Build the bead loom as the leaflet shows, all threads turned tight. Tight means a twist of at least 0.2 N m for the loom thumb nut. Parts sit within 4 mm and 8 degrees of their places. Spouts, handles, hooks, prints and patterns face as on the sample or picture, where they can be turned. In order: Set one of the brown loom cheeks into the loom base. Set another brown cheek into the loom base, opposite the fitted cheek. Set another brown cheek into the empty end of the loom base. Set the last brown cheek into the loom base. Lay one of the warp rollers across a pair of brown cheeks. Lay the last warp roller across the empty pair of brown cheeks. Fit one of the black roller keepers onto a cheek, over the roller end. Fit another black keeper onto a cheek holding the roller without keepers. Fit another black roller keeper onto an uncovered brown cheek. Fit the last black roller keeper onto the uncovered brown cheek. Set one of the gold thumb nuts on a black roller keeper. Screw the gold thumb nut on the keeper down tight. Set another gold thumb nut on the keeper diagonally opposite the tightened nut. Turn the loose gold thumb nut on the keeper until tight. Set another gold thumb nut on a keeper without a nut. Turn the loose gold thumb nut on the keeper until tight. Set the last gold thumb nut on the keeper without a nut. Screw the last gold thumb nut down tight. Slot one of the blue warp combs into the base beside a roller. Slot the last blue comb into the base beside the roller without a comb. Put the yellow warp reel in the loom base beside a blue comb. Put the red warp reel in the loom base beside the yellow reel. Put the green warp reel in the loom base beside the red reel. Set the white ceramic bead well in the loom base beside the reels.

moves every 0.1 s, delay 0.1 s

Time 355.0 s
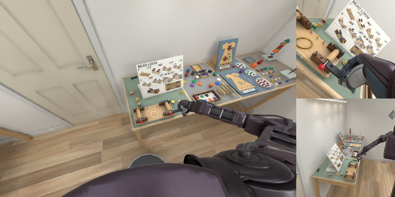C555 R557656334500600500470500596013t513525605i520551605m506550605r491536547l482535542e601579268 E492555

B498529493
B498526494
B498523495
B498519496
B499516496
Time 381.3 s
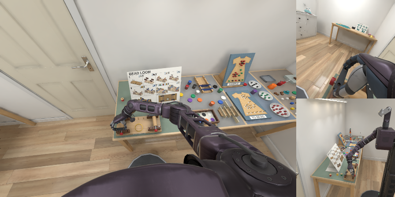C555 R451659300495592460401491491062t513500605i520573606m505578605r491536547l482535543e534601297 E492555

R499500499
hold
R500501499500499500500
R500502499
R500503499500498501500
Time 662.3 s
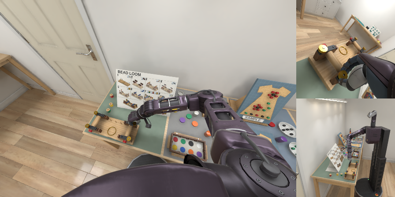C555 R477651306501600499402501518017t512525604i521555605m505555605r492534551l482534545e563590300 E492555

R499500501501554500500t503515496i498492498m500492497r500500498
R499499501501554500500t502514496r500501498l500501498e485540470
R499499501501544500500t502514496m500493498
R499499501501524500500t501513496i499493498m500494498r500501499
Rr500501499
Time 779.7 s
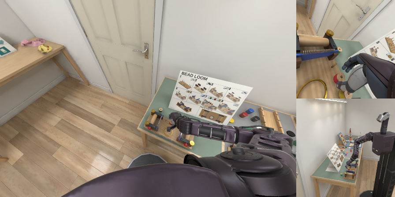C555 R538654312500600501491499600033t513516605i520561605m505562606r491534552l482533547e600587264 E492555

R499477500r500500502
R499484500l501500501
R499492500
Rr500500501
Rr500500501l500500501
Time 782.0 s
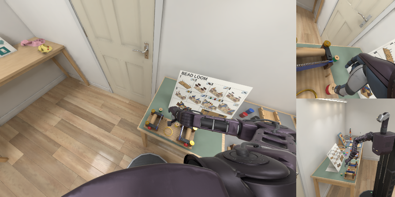C555 R533649320500600500475500597030t513510604i513569606m505537562r491533556l482533550e597586272 E492555

R474516542500476500500t500503500i500496500m500499500r500501500l500500501
R477515537500479500500t501518496i502482496m500500499r500501498l500500499
R484513527500485500500t499494501i499506501m500500501r500500501l500500501
R490510517501491500500
R495506508r500500501
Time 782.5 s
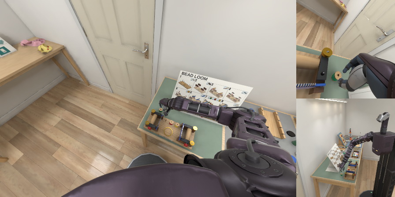C555 R523657338500600500444500583012t513522604i514557605m505536562r491534555l482533550e588588284 E492555

hold
hold
hold
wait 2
R499500498
hold
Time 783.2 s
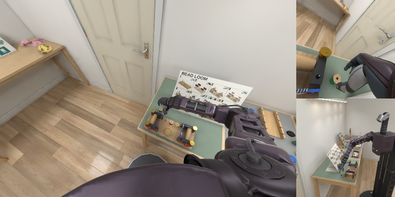C555 R522658339500600501443500582023t512515605i513564606m505537562r491534556l482533550e587589284 E492555

hold
R500499499
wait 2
R499502499
R499505500
R499510500499499500500
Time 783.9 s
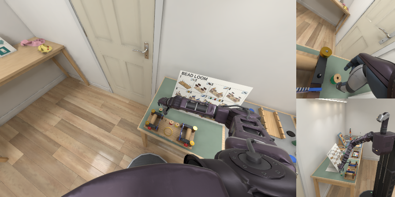C555 R523658339500600501443500582023t512515605i513564606m505537562r491534556l482533550e587589284 E492555

R499515500
R499518499
R500517499
R500513499
R499507500
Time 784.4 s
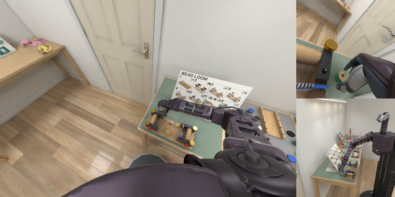C555 R523666339500600499442500581023t512515605i513564606m505537562r491534556l482533550e584592284 E492555

R499503500
hold
hold
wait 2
Rt500507500i500494500
hold
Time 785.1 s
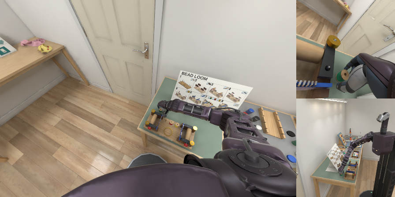C555 R523667339500600500442500581021t512516605i513563606m505537562r491534556l482533550e583593284 E492555

Rt500507500i500493500
Rt500506500i500493500
Rt500505500i500493500
Rt500501499i500496499
Rt501506498i501493498m500500499r500500499l500500499
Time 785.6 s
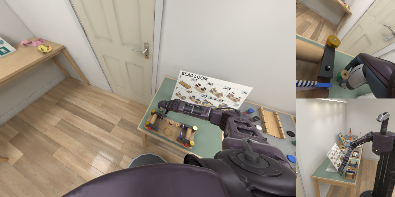C555 R523667339500600500442500581011t512522605i512556606m505537562r491534556l482533550e583593284 E492555

Rt502511496i502489496m500500497r500500497l500500498
Rt502514496i502488496l501500498
Rm500500497l501500498
Rt501513497m500500497r500500498l501500498
Rr500500498
Rm500500497r500500498l500500498
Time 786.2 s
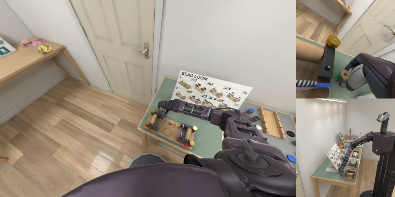C555 R523667339500600500442500581010t513523604i513555605m505537558r492534552l482533547e583593284 E492555

hold
R499497499m500500498r500500498l500500498
R499494499m500500498r500500498
R500487500
R500480500m500501498r500501498l500501499
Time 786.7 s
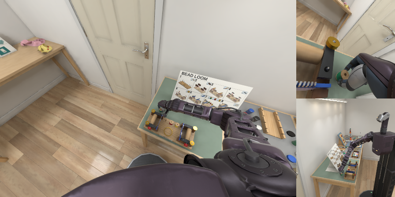C555 R523665339500600500442500582010t512523604i513555605m506537554r492533549l482533544e584592284 E492555

R499473500
R499469499e511483503
R499468498500501500500e511482503
R500469496500502500500r500501499l500501499
R501473491500505501500
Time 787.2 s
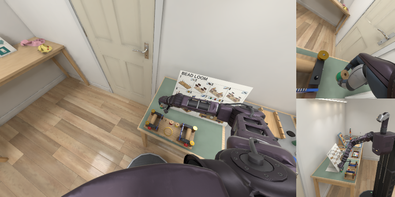C555 R523650339500600500443500582010t512523604i513555605m505538553r492535548l482534543e589584285 E492555

R504478484500510500500
R507487474499517500500
R509493465499523500500
R510499462500525500500
R509504464501524500500
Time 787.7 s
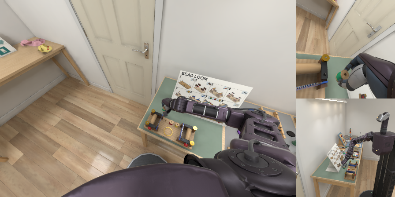C555 R527644326499600500470500595010t512523604i513555605m505538553r492535547l482535543e595585277 E492555

R507509471500519500500
R505513479500514500500
R503515488500508499500
R500513495
R499509499
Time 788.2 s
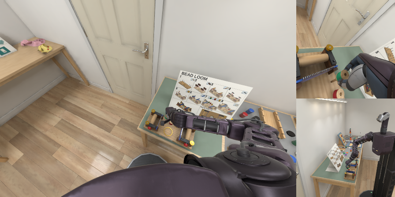C555 R529650316500600500492500600010t512523604i513555605m505538553r492535547l482535543e594591271 E492555

hold
hold
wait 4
R499499501
hold
hold
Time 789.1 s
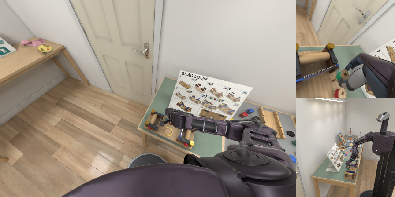C555 R529651317500600500491500600010t512523604i513555605m505538553r492535547l482535543e594591271 E492555

hold
R499501499
R499501498499500500500
R499502497
R499503498
R499505499
R499504500
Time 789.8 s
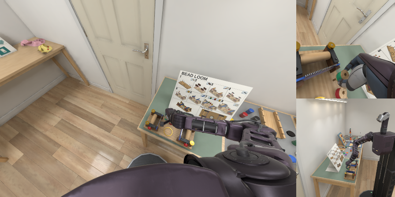C555 R529652316500600499491501600010t512523604i513555605m505538553r492535547l482535543e594592271 E492555

R499504500
R499504500
R499504500
R499504500
R499505499
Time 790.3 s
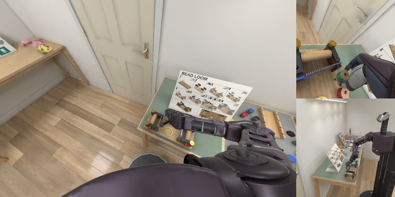C555 R529654316500600499491501600010t512523604i513555605m505538553r492535547l482535543e593593270 E492555

R499506499
R499506499
R499506500
R499506500e499500502
R499505500
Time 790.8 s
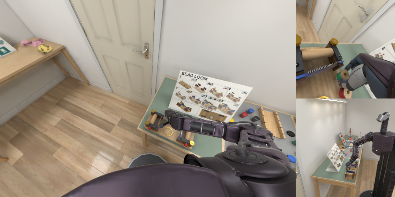C555 R529657316500600499491501600010t512523604i513555605m505538553r492535547l482535543e593594270 E492555

R499505500
R499505500
R499506499
R499506499
R499505499
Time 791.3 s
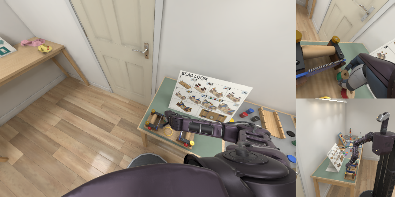C555 R529660316500600499491501600010t512523604i513555605m505538553r492535547l482535543e592595270 E492555

R499503500
R499502500
R499502500
hold
hold
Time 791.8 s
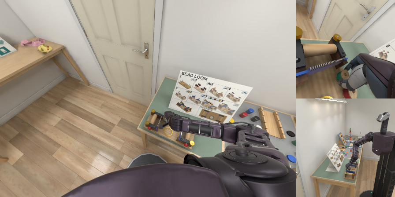C555 R529662316500600499491501600010t512523604i513555605m505538553r492535547l482535543e592595270 E492555

Rt501508498i501491498r500501500
R499499500t500502500i500497500r500501500
Rt500499500i500501500r500499500
R499497500t500497500i500503500r500499500
R499493500t500495500i500505500
R499486500t500495500i500505500m500499504r500500502l500500502
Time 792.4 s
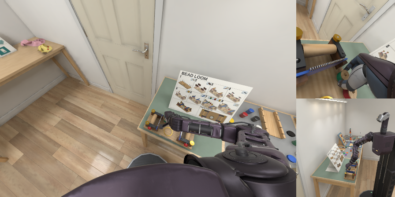C555 R529660316500600499491501600015t512520604i512559606m505538553r492535547l482535543e592595270 E492555

R499474499m500498506r500499505l500498504
R500464499t501499500m500499506r500499504l500499503
R500458500m500500505l501499504
R499459500m500501504r500500502l501499503
R498468499499500500500e506485507
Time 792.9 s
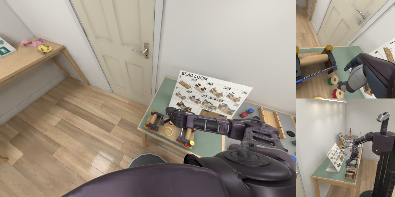C555 R529643316500600500491500600019t512517605i512562606m506536561r492534552l482533548e596588272 E492555

R499479499r500500502
R499490500r500500502l500500501
Rl500500501
Rr500500502
hold
hold
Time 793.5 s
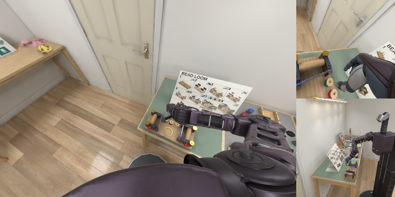C555 R529638316500600499491501600020t513517605i512562606m506537562r492534555l482533550e597586274 E492555

B499498501
B498492502
B495483504
B492474507
B490467510
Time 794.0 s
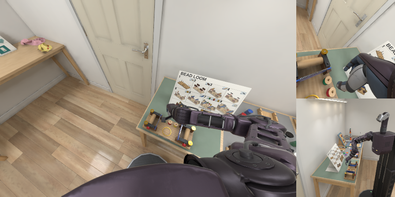C555 R530638316500600499491501600020t513517605i512562606m506537562r492534556l482533550e598586273 E492555

B488460511
B486454513
B485448514
B484445515
B483442516
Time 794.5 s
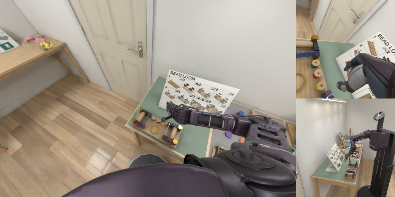C555 R530638316500600499491501600020t513517605i512562606m506537562r492534556l482533550e597586273 E492555

B482441517
B483441517
B483442516
B484445515
B485449514
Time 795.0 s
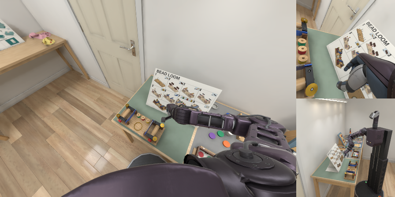C555 R529638316500600499491501600020t513517605i512562606m506537562r492534556l482533550e596586274 E492555

B487455513
B488461511
B490468509
B493476506
B495484504
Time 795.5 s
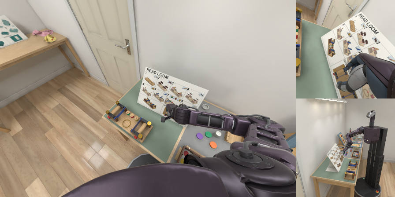C555 R529638316499600499491501600020t513517605i512562606m506537562r492534556l482533550e595586274 E492555

hold
hold
hold
hold
hold
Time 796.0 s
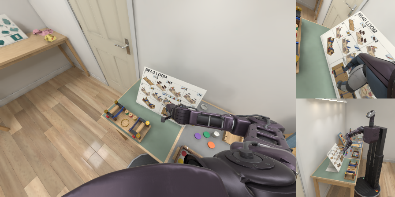C555 R529638316500600499491501600020t513517605i512562606m506537562r492534556l482533550e597586274 E492555

hold
Rt500498500i500502500m500500502
Rt500491501i501511501m499502515
Rt500481501i503517501m498518535
Rt500476499i506522499m499537539
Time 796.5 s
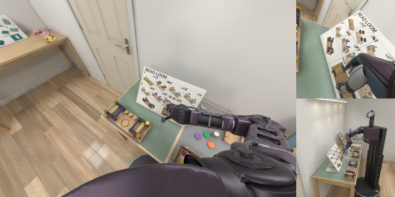C555 R529638316500600499491501600035t512508606i513573607m504539579r492534556l482533550e597586274 E492555

Rt500481498m501546527
Ri505509498m502536510
Rm501520500
hold
Rt500503501i500497501m500499499
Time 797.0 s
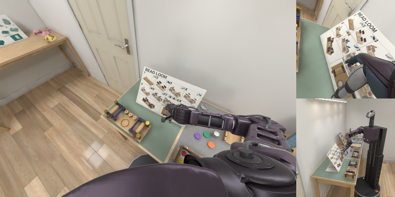C555 R529638316500600499491501600080t512490603i520589605m505588605r492534556l482533550e597586274 E492555

R500497499t500509501i500488501m500488500
R503494498m500488500
R513492495500501500500i500492499m500495500
R524492491500503500500t500504500m500497500
R538494485500504500500i500501500
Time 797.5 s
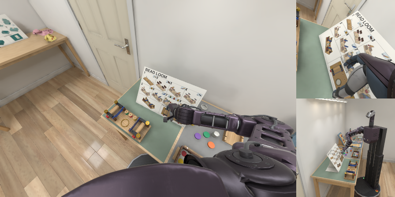C555 R535635314500600499493501600065t513499604i520576605m505578605r492534556l482533550e601581270 E492555

R548496482501505500500t500511501i500496501m500493500r500500499l500500499
R554498480501505500500t500503500i500498500m500499500r499500500l500500501
R555499480500506499500t500509500i500495500m500497500r500500499l500500499
R555500481500506499500t500497500i500502500m500502500r500500501l500500501
R555500484500505500500t500497500
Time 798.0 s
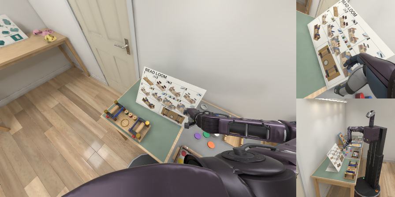C555 R561635305500600500502500600053t513507605i520573606m505574605r492534555l482533550e612555256 E492555

R552500493500504500500i500503500
R548499506500504500500
R542500524
R537500538500501499500r500500499
R534500547
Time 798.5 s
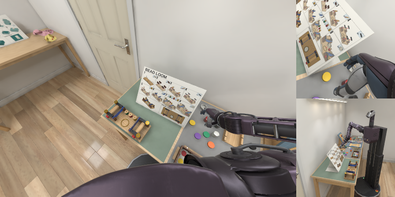C555 R584635311500600500507500600059t512503605i520576606m505575605r492534556l482533550e613542252 E492555

R533499550
R532499550
R533499550
R532502548
R529504545
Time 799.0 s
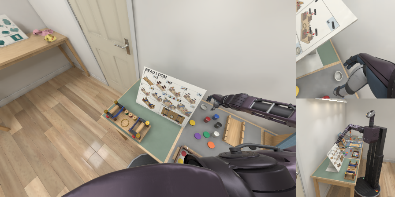C555 R602635336500600500508500600059t512503605i520576606m505575605r492534555l482533550e612554257 E492555

R522513535
R514522524
R507531512e489529515
R501537504
R499539500
